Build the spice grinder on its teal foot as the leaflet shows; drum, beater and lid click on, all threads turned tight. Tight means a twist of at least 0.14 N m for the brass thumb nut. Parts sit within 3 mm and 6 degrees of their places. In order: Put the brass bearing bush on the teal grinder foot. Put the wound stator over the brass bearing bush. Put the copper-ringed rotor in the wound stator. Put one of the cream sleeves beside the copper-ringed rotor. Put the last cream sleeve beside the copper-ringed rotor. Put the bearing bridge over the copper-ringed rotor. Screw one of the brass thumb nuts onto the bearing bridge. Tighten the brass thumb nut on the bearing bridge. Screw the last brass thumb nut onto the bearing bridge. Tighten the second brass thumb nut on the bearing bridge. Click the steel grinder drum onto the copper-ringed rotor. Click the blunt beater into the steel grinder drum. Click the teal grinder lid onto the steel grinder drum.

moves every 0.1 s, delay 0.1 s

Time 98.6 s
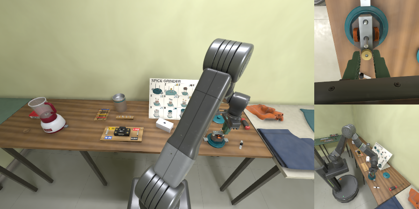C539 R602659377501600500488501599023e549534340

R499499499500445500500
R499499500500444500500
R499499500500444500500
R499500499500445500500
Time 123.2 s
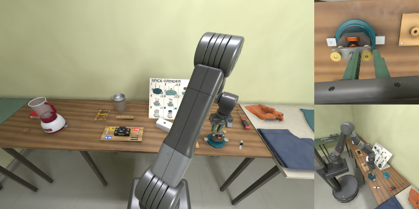C539 R588659378500600500401500489023e541530340

R499499499500445500500
R499499499501444500500
R499499499501444500500
R499499499500445499500
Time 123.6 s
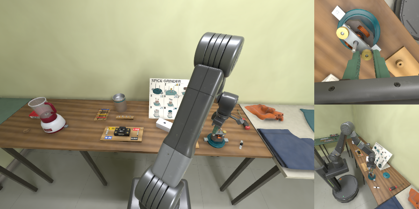C539 R588659378499600500442500418023e541530340

R499499499500445499500
R499499499500448500500
R499499499500467500500
hold
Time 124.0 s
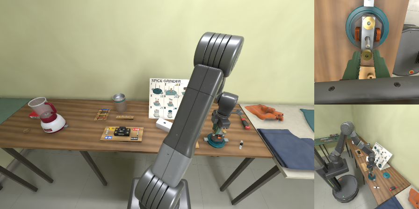C539 R588659378500600500520500402023e541530340

hold
R499499499500500500491
hold
hold
hold
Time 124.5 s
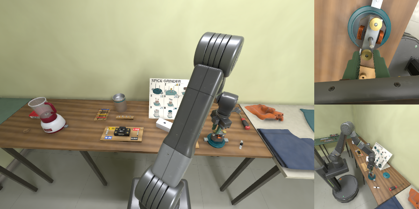C539 R588659378500600500530500405023e541530340

hold
hold
R499499499501504500500
R499499499501524500500
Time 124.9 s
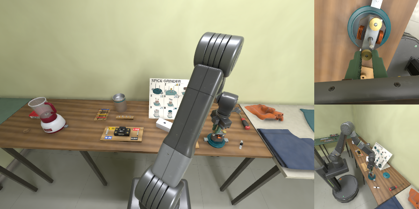C539 R588659378500600499529500404018e541530340

R499500499500544500500
R499500499500553500500
R499500499500555500500
R499500499500556500500
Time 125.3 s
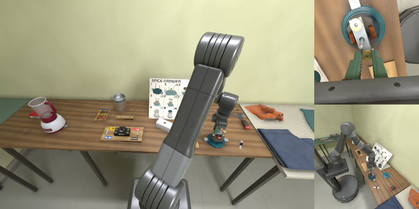C539 R588659378500600500465500406018e541530340

R499500499500556500500
R499500499500556500500
R499500499500555500500
R499500499500555500500
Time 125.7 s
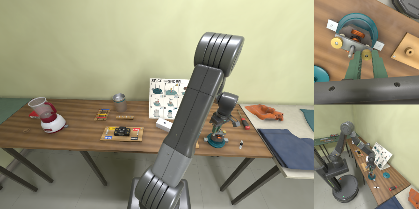C539 R588659378500600500407500463018e541530340

R499500499500556500500
R499500499500556500500
R499500499500555500500
R499500499500555500500
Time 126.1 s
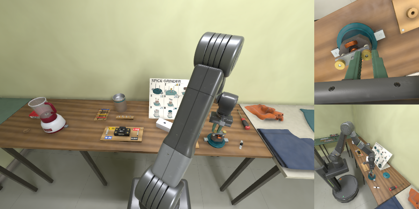C539 R588659378500600500410500544018e541530340

R499500499500556500500
R499500499500556500500
R499499499500555500500
R499500499500555500500
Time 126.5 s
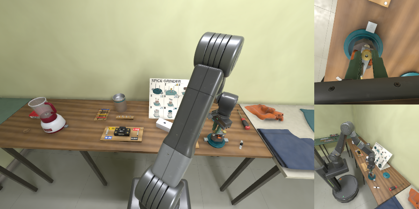C539 R588659378500600500473500596018e541530340

R499500499500556500500
R499500499500556500500
R499499499500556500500
R499499499500556500500
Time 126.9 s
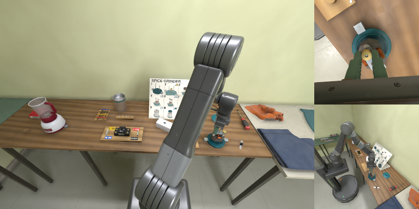C539 R588659378500600500554500584018e541530340

R499500499500555500500
R499499499500555500500
R499499500500556500500
R499499500500556500500
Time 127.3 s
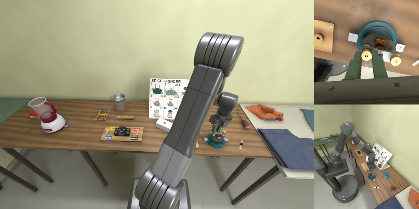C539 R588659378500600500599500517018e541530340

R499500500501552500500
R499499499501532500500
R499499499500511500500
hold
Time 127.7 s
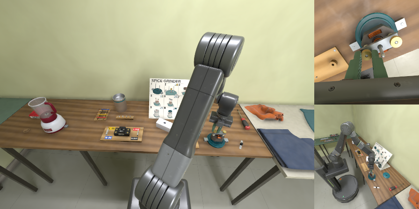C539 R588659378500600500591500458018e541530340

hold
R499499499500500499510
R499499499500500499505
R499499500500500500500
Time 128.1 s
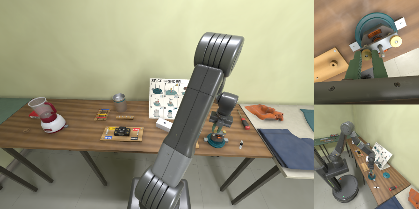C539 R588659378500600500591500458018e541530340

hold
R499500499500496500500
R499500499500477500500
R499499499500456500500
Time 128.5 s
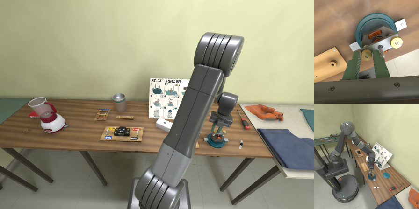C539 R588659378500600500593500464023e541530340

R499498499500446500500
R499498499500445500500
R499499499501445500500
R499499499501444500500
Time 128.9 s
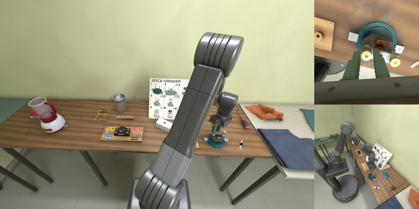C539 R588659378500600500591500541023e541530340

R499499499500444500500
R499499499500444500500
R499499499500445500500
R499499499500445500500
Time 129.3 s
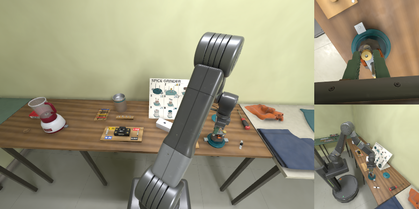C539 R588659378500600500530500595023e541530340

R499499499500444500500
R499499499500444500500
R499499499500445500500
R499499499500445500500
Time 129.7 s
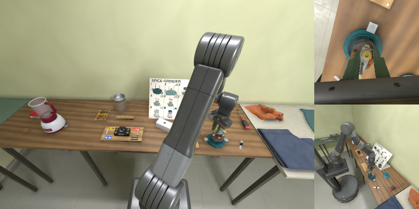C539 R588659378500600500449500586023e541530340

R499500499500444500500
R499500499500444500500
R499499500501445500500
R499499500501445500500
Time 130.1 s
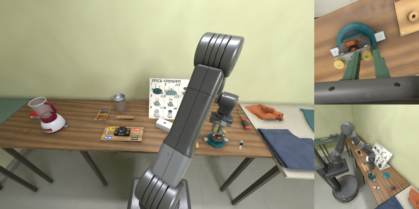C539 R588659378500600500402500520023e541530340

R499499499500445499500
R499499499500444499500
R499499499500444500500
R499499499500445500500
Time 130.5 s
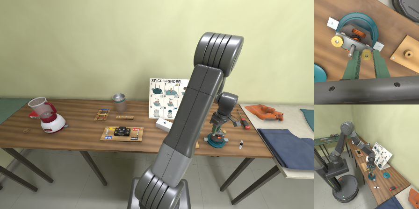C539 R588659378500600500420500440023e541530340

R499499499500445500500
R499499499500444500500
R499499499500444500500
R499499499500448500500
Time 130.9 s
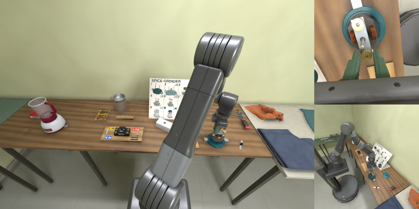C539 R588659378500600500491500400023e541530340

R499499499501468500500
R499499499501489500500
hold
R499499500500500500491
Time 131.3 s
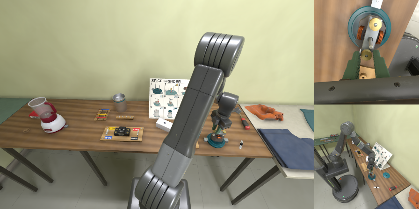C539 R588659378500600500530500404023e541530340

hold
hold
hold
R499499499500504499500
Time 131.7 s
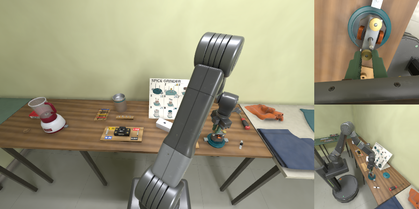C539 R588659378500600500530500404018e541530340

R499499499500524499500
R499499499500544500500
R499499499500553500500
R499499499500555500500
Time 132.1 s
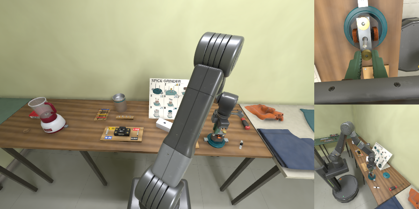C539 R588659378500600500486500401018e541530340

R499499499500556500500
R499499499500556500500
R499499499500556500500
R499499500500555500500
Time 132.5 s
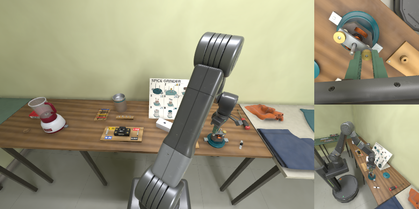C539 R588659378500600500417500445018e541530340

R499499500500555500500
R499499500500556500500
R499499500500556500500
R499499499500555500500
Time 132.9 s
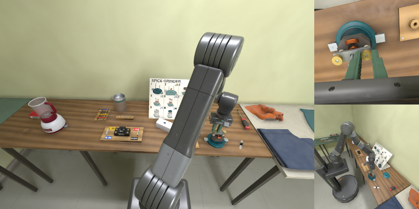C539 R588659378500600499403500525018e541530340

R499499499501555499500
R499499499500556499500
R499499499500556500500
R499499499500556500500
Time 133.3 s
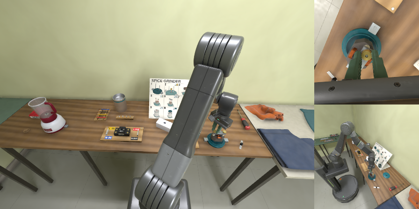C539 R588659378500600500454500589018e541530340

R499499499500555500500
R499499499500555500500
R499499499500556500500
R499499499500556500500
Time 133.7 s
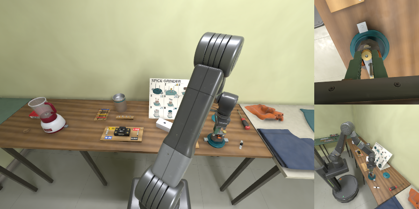C539 R588659378500600500535500594018e541530340

R499499499500555500500
R499499499500555500500
R499499499500556500500
R499499499500556500500
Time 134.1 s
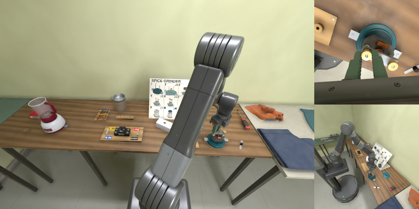C539 R588659378500600500593500537018e541530340

R499499499500556500500
R499499499500552500500
R499499499500532499500
R499499499500511499500
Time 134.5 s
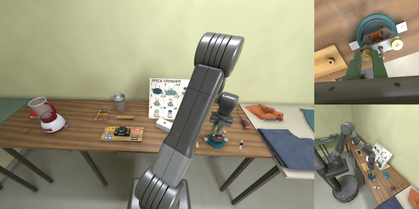C539 R588659378500600500592500461018e541530340

R499499499500502500500
hold
R499499499500500500510
R499499499500500500505
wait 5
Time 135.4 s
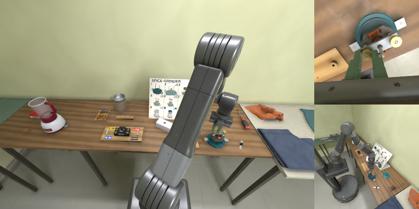C539 R588659378500600500590500457018e541530340

hold
hold
hold
R499499499500496500500
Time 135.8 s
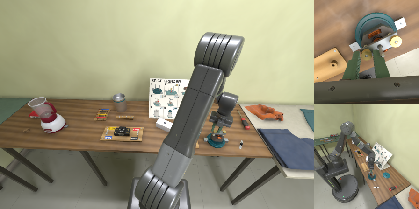C539 R588659378500600500590500457023e541530340

R499499499500476500500
R499499499500456500500
R499499499500447500500
R499499500500445500500
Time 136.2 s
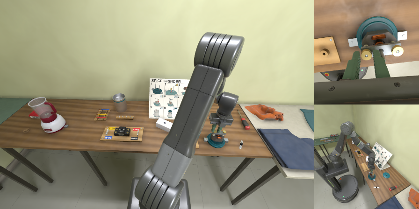C539 R588659378500600500600500501023e541530340

R499499500500444500500
R499499499501444500500
R499499499501444500500
R499499499500445500500
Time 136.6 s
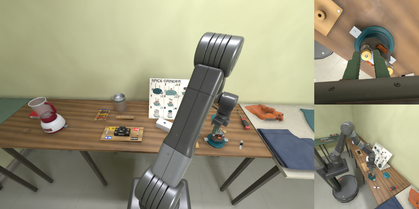C539 R588659378500600500566500575023e541530340

R498499499500445500500
R499499499500444500500
R499499499500444500500
R499499499500445500500
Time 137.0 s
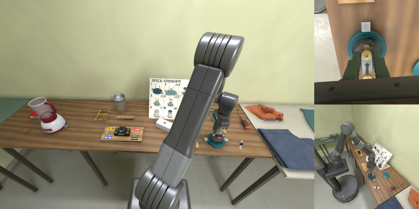C539 R588659378500600500488500599023e541530340

R499499499500445500500
R499499499500444500500
R499499499500444500500
R499499499500445500500
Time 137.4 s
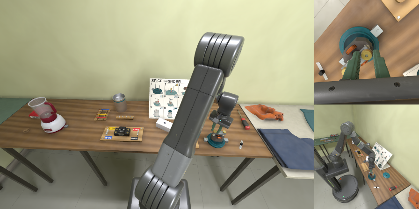C539 R588659378500600500418500558023e541530340

R499499499501445500500
R499499499501444500500
R499499499500444499500
R499499500500445499500
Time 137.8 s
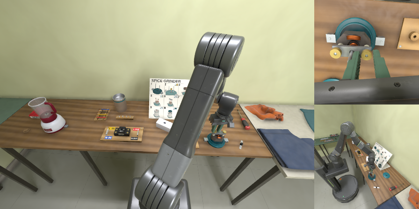C539 R588659378500600500402500478023e541530340

R499499500500445500500
R499499499500445500500
R499500499500444500500
R499499499500444500500
